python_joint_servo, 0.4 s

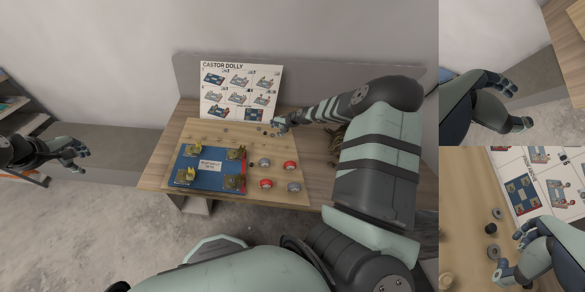R joints 127 31 -14 84 -19 -9 -37, 575 -414 44, 0 0 -100, 99 17 0, 23, tips 13 15 91, 14 64 92, 5 36 62, -8 34 55. L joints 168 60 44 130 76 -6 -18, 417 301 251, 0 0 -100, -98 -18 0, 45, tips 12 -10 105, 19 -68 105, 5 -68 106, -8 -34 55. Torso joints 618. Base. Camera 127 -17 594, 60 -14 -79, -22 -97 0
right.servo_j([2.219, 0.545, -0.244, 1.458, -0.332, -0.165, -0.643])
right.gripper.move(0.023)
right.move_thumb(0.013, 0.015, 0.091)
right.move_index(0.014, 0.064, 0.092)
right.move_middle(0.005, 0.036, 0.062)
right.move_ring(-0.008, 0.034, 0.055)
left.servo_j([2.930, 1.039, 0.768, 2.277, 1.326, -0.113, -0.316])
left.gripper.move(0.045)
left.move_thumb(0.012, -0.010, 0.105)
left.move_index(0.019, -0.068, 0.105)
left.move_middle(0.005, -0.068, 0.106)
left.move_ring(-0.008, -0.034, 0.055)
torso.move(0.618)
base.move(0.000, 0.000, 0.000)

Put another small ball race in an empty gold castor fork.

right.servo_j([2.176, 0.549, -0.227, 1.439, -0.337, -0.147, -0.643])
right.gripper.move(0.019)
right.move_thumb(0.013, 0.017, 0.090)
right.move_index(0.014, 0.061, 0.091)
left.servo_j([2.929, 1.038, 0.768, 2.277, 1.326, -0.112, -0.316])
left.move_thumb(0.012, -0.010, 0.104)
left.move_index(0.020, -0.068, 0.105)
